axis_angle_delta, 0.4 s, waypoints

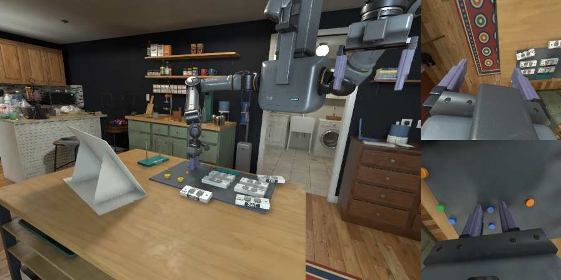R 377 -346 26, 0 -1 -100, 96 29 0, 34. L 542 374 470, 0 0 -100, 0 -100 0, 94. Base. Camera 1086 425 432, -72 -66 -23, -68 73 5

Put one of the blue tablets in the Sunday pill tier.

right position: 0.0 0.0 0.0; gripper: 1.6
base: 0.0 0.0 0.0
